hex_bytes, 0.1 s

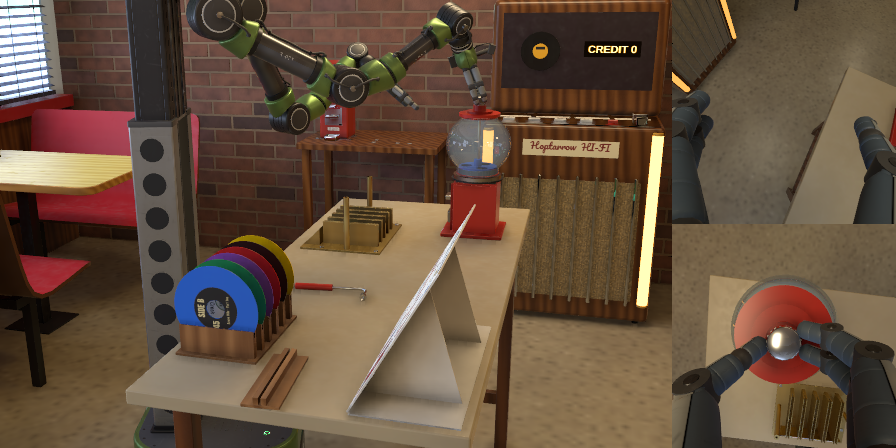R 391 302 2232, 34 94 -5, -8 -2 -100, 26, tips 0 -23 144, 12 20 146, -12 20 146. L 242 378 2675, 74 67 8, 11 0 -99, 126, tips 0 74 145, 12 -72 147, -12 -72 147. Base. Camera 690, 0 28 96, 100 2 0

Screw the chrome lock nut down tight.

8008008008BD8085EACDB800800800800800800800800800800800800800800800000800800800800800800800800800800800800
